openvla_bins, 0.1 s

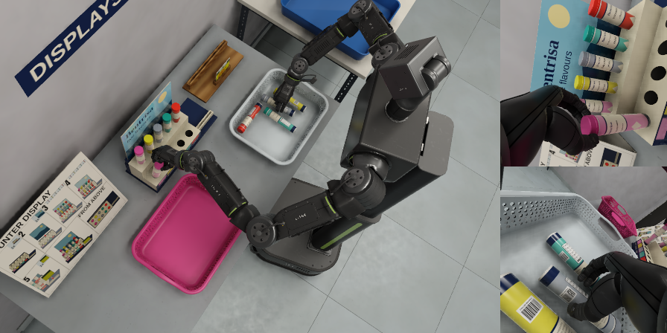R 134 -253 1839, -14 35 93, -47 80 -37, 34, tips 13 16 105, 20 63 105, 5 63 105, -9 34 55, -18 33 50. L -308 -10 1504, -61 50 62, 58 81 -8, 25, tips 14 -19 104, 20 -57 105, 5 -56 105, -8 -36 47, -18 -35 42. Base. Camera 1641, 14 -35 -93

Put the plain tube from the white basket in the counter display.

128 129 129 128 128 128 108 128 128 128 128 128 128 128 128 128 128 128 128 128 128 128 126 127 129 126 130 127 32 128 128 128 128 128 128 128 128 128 128 128 128 128 128 128 128 128 128
